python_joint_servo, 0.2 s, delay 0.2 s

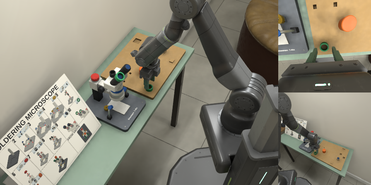R joints -57 46 101 0 33 4, 349 329 45, 0 1 -100, 80 -60 0, 50. Torso joints 417. Base. Camera -688 505 1236, 63 -8 -77, -13 -99 -1
arm.servo_j([-0.997, 0.800, 1.756, 0.006, 0.580, 0.065])
arm.gripper.move(0.050)
torso.move(0.417)
base.move(0.000, 0.000, 0.000)

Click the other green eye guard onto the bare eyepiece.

arm.servo_j([-0.997, 0.816, 1.758, 0.003, 0.559, 0.068])
